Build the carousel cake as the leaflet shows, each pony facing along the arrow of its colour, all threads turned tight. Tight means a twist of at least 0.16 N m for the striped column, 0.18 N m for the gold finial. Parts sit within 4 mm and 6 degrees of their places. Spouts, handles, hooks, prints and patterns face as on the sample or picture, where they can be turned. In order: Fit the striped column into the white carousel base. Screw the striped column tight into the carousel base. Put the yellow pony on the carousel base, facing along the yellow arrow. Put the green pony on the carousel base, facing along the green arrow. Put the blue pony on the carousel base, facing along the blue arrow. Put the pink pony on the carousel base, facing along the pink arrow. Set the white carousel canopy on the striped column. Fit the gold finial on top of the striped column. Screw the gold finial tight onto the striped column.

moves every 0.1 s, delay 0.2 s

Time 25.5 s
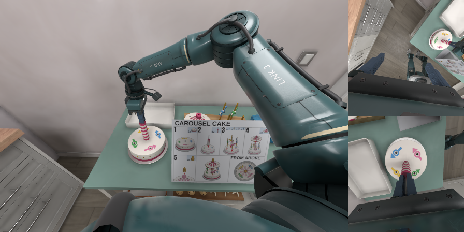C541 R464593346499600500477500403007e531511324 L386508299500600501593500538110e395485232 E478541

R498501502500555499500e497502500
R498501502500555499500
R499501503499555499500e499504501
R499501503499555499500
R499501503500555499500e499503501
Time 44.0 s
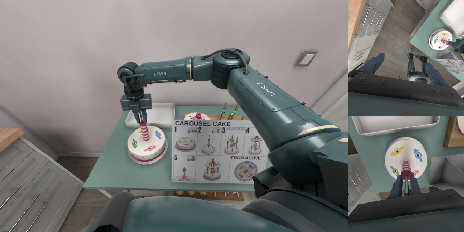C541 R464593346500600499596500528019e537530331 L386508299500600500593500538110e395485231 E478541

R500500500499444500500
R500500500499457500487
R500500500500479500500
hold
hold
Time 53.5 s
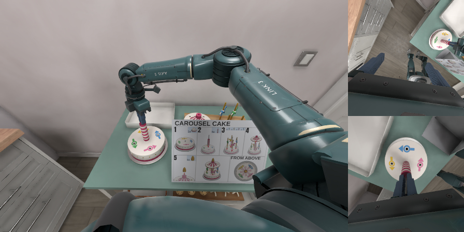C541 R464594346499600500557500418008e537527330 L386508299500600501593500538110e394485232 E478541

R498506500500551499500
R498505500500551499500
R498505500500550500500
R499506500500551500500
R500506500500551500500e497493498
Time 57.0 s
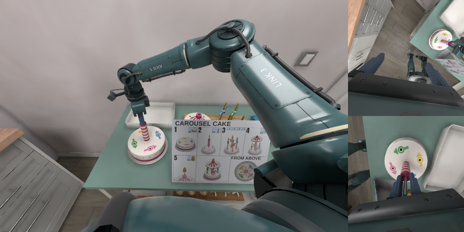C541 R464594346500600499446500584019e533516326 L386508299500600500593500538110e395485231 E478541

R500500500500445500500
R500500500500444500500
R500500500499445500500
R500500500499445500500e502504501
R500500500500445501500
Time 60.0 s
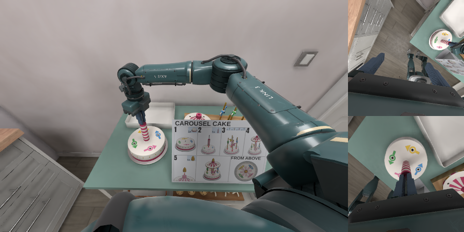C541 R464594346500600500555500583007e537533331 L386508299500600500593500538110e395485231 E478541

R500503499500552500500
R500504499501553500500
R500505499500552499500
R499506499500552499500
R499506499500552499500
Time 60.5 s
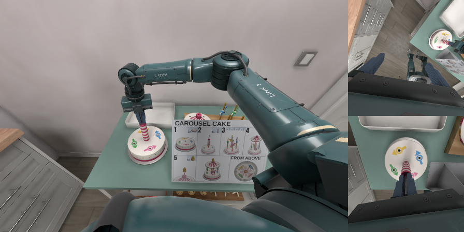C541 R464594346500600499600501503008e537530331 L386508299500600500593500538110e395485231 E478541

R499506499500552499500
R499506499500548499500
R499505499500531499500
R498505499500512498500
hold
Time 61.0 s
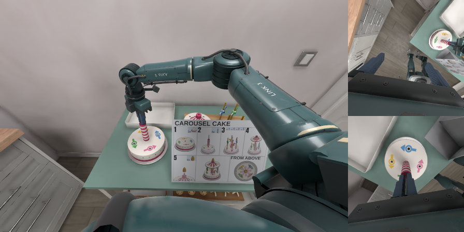C541 R464594346499600499569500427007e537529331 L386508299500600500593500538110e395485232 E478541

hold
R498505500500520499500
R498505500500542499500
R498505500500550498500e494495498
R498505500500550498500e493495498
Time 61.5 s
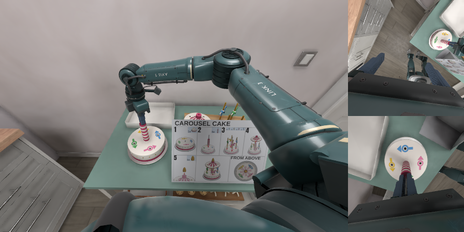C541 R464594346499600500542500409008e537528331 L386508299500600501593500538110e395485232 E478541

R499505500500551498500e495495498
R499505501500551499500e497495498
R499505501500551499500
R499505501500551499500
R499505501500551500500
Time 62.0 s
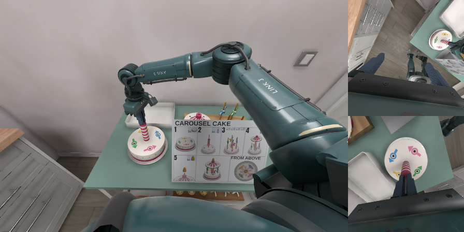C541 R464594346500600500451500413008e536525330 L386508299500600501593500538110e395485232 E478541

R500505500500548500500
R500505500500531499500
hold
hold
R500505499500500500500
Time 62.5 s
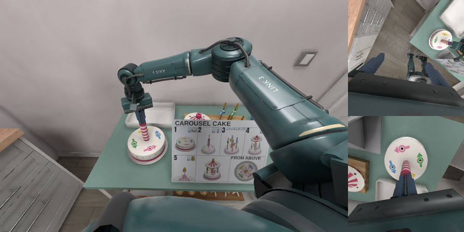C541 R464594346500600499408500460007e535523329 L386508299500600500593500538110e395485232 E478541

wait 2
R500505499500521499500
R500505499500543499500
R500505499500551499500
R499505499501551499500e495492497
R499505499501551499500e494490496
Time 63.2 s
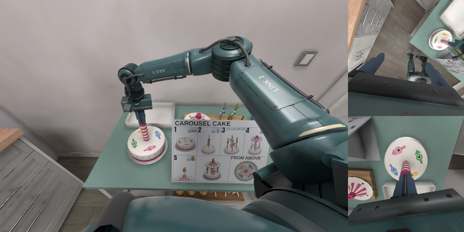C541 R464594346499600499400499501008e535522329 L386508299500600500593500538110e395485231 E478541

R499505499501552499500
R498505499500552499500
R498505499500551499500
R497505499500551499500
R497505500500548499500
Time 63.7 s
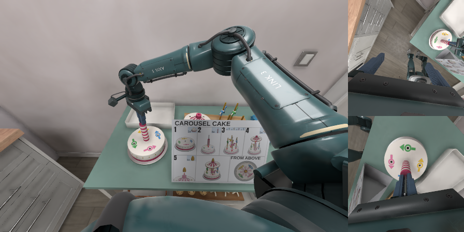C541 R464594346499600500444500583008e533517327 L386508299500600501593500538110e394485232 E478541

R497505500500531499500
hold
hold
hold
R497504501499500499533
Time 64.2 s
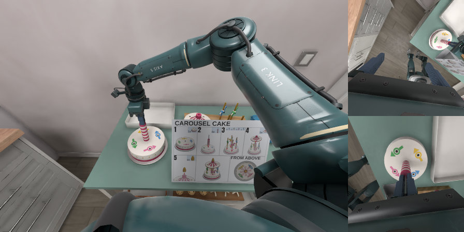C541 R464594346499600500496500600007e532514326 L386508299500600501593500538110e394485232 E478541

hold
R498504501
hold
hold
hold
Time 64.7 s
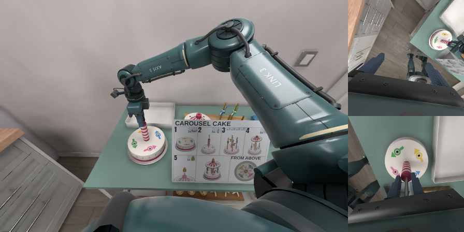C541 R464595346500600499496501600036e532515326 L386508299500600501593500538110e395485232 E478541

R500500500501488497500
R501500499503467492500
R501500499504453488500
R501500501506449487500
R500500502509448489500
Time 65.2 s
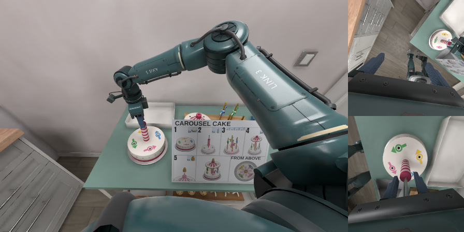C541 R464596345510599505456500590040e527516325 L386508299500600500593500538110e395485231 E478541

R500500502511448491500
R501500502513449493500e506483495
R500500502514449496500
R499501501511460498500
R500505500505481499500
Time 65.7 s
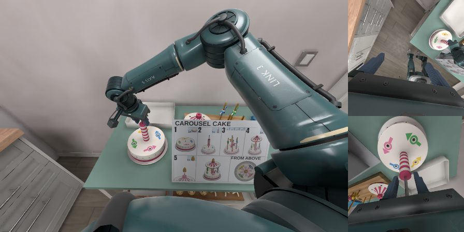C541 R464595346504593538401500512040e528510322 L386508299500600500593500538110e395485231 E478541

R500508500
R500509500
R500506500500501501484
R500503500
hold
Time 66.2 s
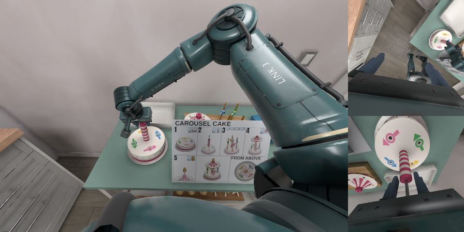C541 R464599346498591542400500495036e530510323 L386508299500600500593500538110e395485231 E478541

hold
R500502500499503500500
R500504500500509500500
R501505500500514500500
R501505500499517500500
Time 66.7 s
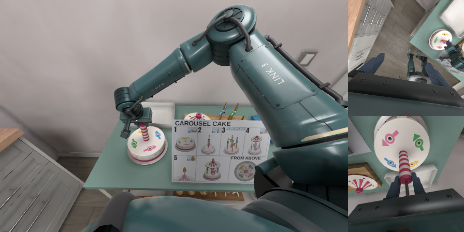C541 R464599346499591542400500499030e528510323 L386508299500600500593500538110e395485231 E478541

R501505499499517500500
R500505499500517499500
R500505499500514499500
R500505499499508500500
hold
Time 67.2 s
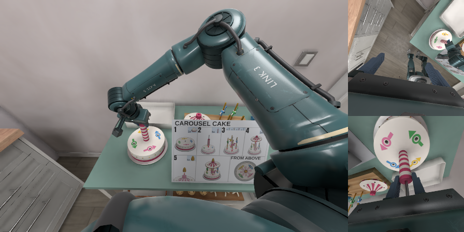C541 R464599347510591541403500523030e524512322 L386508299500600500593500538110e395485231 E478541

hold
R499505499499503500510
hold
hold
hold
R501497499
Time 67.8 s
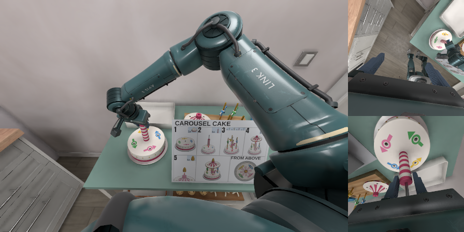C541 R464600346511591540403500525040e523513322 L386508299500600500593500538110e395485231 E478541

R501494499
R500488500
R500481500
R500474500
R500470500
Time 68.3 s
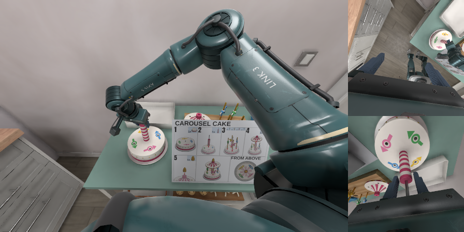C541 R464597346511591540404500526040e525510321 L386508299500600500593500538110e395485231 E478541

R500468500
R500466500
R503469499498500500500e510484494
R508474496494498501500
R516484493487496503486
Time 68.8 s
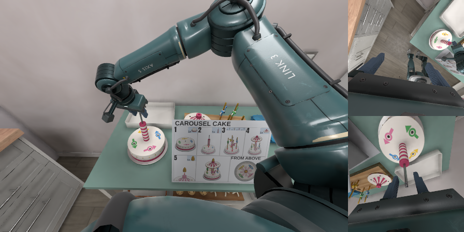C541 R464579346511591540404500526040e529502318 L386508299500600500593500538110e395485231 E478541

R527496491479493504500
R538506492477491504500
R546511494479489504500
R551511499485488502500
R553511505492488500500
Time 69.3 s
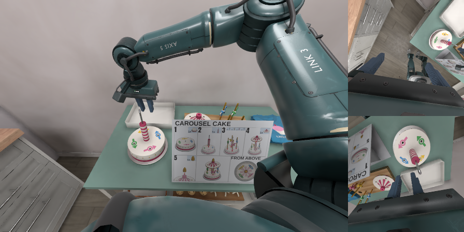C541 R478575342502599511401500515026e553506324 L386508299500600500593500538110e395485231 E478541

R553509510496488500500
R555509513499488500500
R556508513500488500500e547511487
R556508513500487500500e545511484
R555508513500487500500
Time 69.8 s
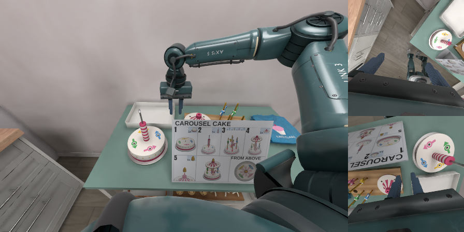C541 R508581346499600500400500492026e581514321 L386508299500600500593500538110e395485231 E478541

R555508513500488499500
R555508513500488499500
R555508513500487500500
R555508513500487500500
R554508513500488499500
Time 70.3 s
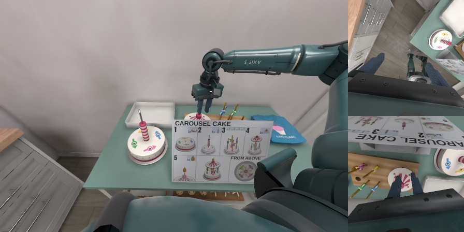C541 R539585353500600500405499468026e603524310 L386508299500600500593500538110e395485231 E478541

R549507512500488500500
R544506511500489500500
R535505508500492499500
R523504505500495499500
R512502503500497500500
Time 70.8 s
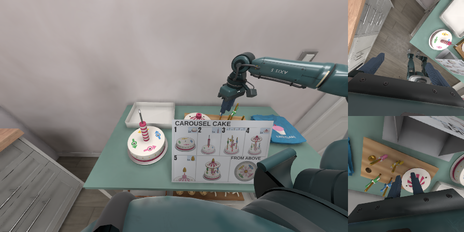C541 R566589360500600500414499449026e613532301 L386508299500600500593500538110e395485231 E478541

R505500502
hold
hold
R500504501500496500500
R501508502500491500500
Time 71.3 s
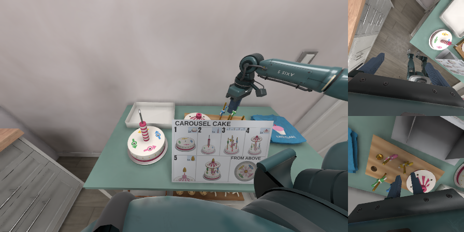C541 R571590361500600500416500446026e614533300 L386508299500600500593500538110e395485231 E478541

R502514502500489500500
R502519502500489500500
R501521502500492500500
R500521501
R500517500
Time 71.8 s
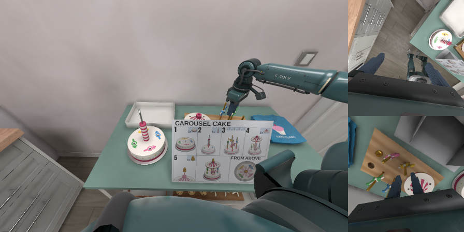C541 R572597362500600499426500433026e614534301 L386508299500600500593500538110e395485231 E478541

R500511500500500500481
R500505500
hold
hold
hold
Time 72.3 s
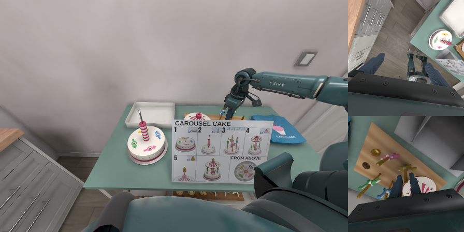C541 R572603362500600499427500431011e613535301 L386508299500600500593500538110e395485231 E478541

hold
hold
hold
R499496499
R499491499
R499482499
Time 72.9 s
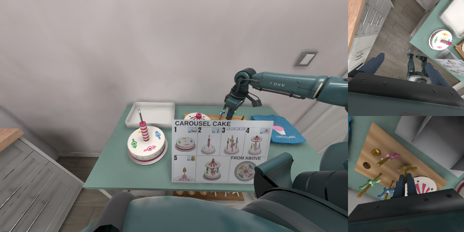C541 R572603362501600500427501431007e613535301 L386508299500600500593500538110e395485231 E478541

R499474499
R497466499
R492462499
R482467500500502500500
R470476500500503500500e487483513
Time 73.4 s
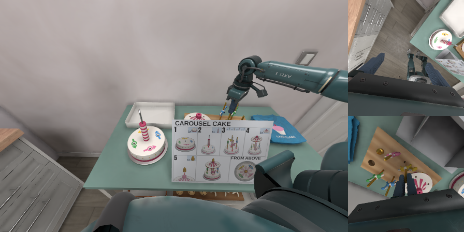C541 R570588362500600500427500431007e613533301 L386508299500600500593500538110e395485231 E478541

R457487499500503500500
R447495499500504500500
R442501498500505500500
R440501499500505500500
R439501499500505500500e459484526
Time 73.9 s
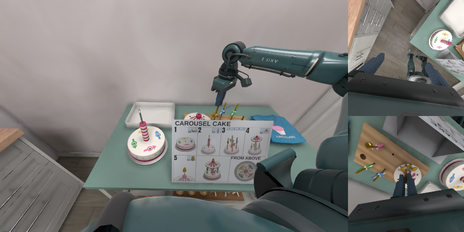C541 R546581361500600500422500437007e602525312 L386508299500600500593500538110e395485231 E478541

R438501498500505500500e456485524
R440501498500505500500e455489521
R440501498500505501500e452492519
R440501499501505501500
R440502499501504500500
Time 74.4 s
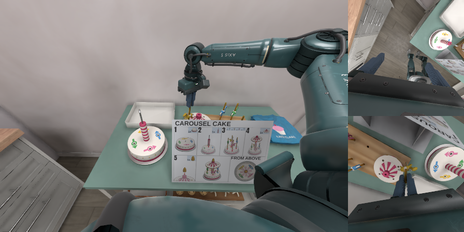C541 R512582360500600499417500445007e577518324 L386508299500600500593500538110e395485231 E478541

R440501499500504500500
R440501498500505500500
R440501498500505501500
R441501498500505501500
R446501499500504500500
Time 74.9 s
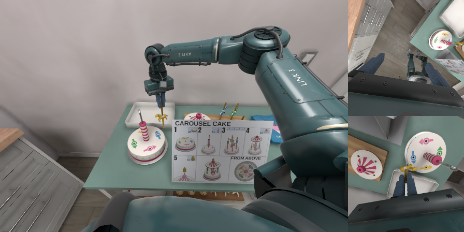C541 R479582360500600499412500452007e547519329 L386508299500600500593500538110e395485231 E478541

R455501499501503500500
R469500500501502501500
R481500500501502501500
R491499500
R497500500500500500500
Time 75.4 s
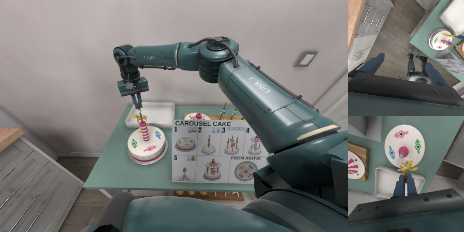C541 R458583359500600499409500458007e525523326 L386508299500600500593500538110e395485231 E478541

hold
hold
R501502501
R501504502
R501507502
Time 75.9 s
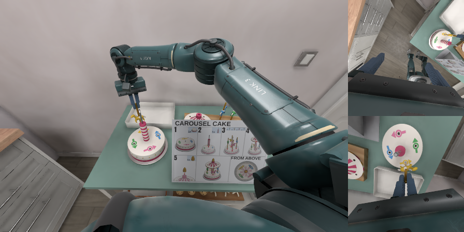C541 R457583359500600499409500458007e524523325 L386508299500600500593500538110e395485231 E478541

R501509502500499500500
R501510501
R500510501
R500512500
R500514500
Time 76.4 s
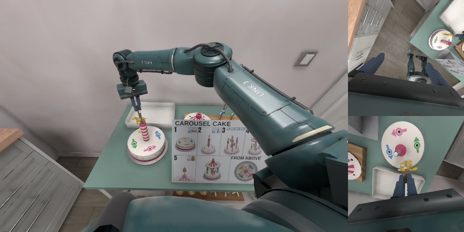C541 R457588360500600499410500457007e524526326 L386508299500600500593500538110e395485231 E478541

R500516500
R500516500
R500515500
R500512500
R500506500
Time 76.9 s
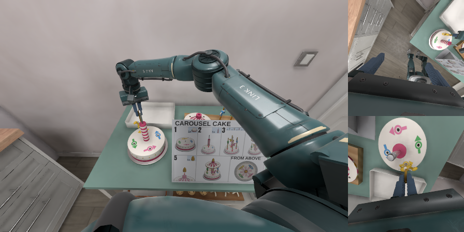C541 R457596360500600499410500457007e523530327 L386508299500600500593500538110e395485231 E478541

hold
hold
R500502500
R500503500
hold
hold
R500503500500500500513
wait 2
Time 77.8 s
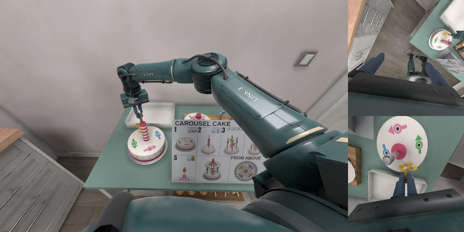C541 R457598360500600499410500457007e523531327 L386508299500600500593500538110e395485231 E478541

hold
R500499500
R500496500
R500492501
R500483500
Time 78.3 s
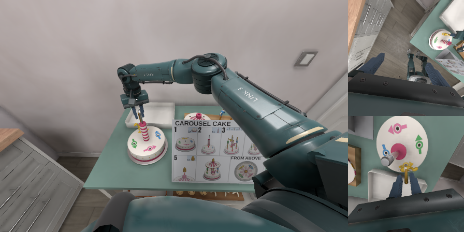C541 R458598360500600499410500457020e523530327 L386508298500600500593500538110e395485231 E478541

R501474500e500485498
R504467501e503480497
R509465502500499500506
R520471504
R532481506500498500500
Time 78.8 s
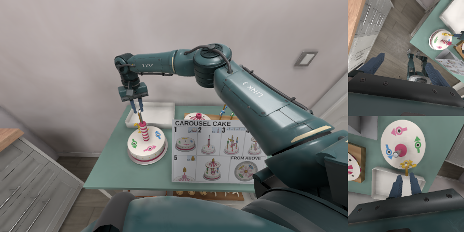C541 R459585360500600500410500457021e526522326 L386508299500600500593500538110e395485231 E478541

R544493509500497500500
R553501511500496500500
R557505512499496500500
R556505512500496500500
R557506512500497499500
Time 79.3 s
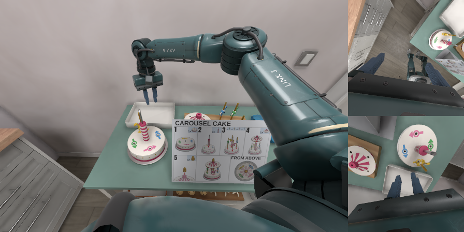C541 R480579365500600500412500452026e549518329 L386508299500600500593500538110e395485231 E478541

R557506511500497499500
R558505511499496500500e544501492
R558505512500496500500
R558505512500496500500
R557505512500496500500
